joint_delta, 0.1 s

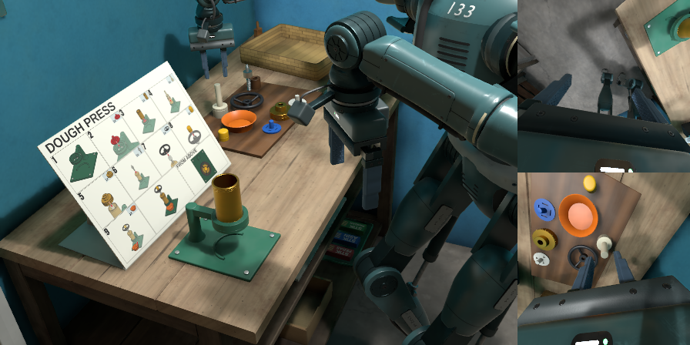R joints 66 76 -67 82 -96 89 104, 437 -523 139, 0 0 -100, 99 -16 0, 36. L joints 99 57 -81 120 -77 102 -116, 376 225 276, 0 0 -100, 0 -100 0, 110. Torso joints 388. Base. Camera 660 873 767, -18 -81 -56, -96 27 -8

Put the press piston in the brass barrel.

R491494495487493488491500
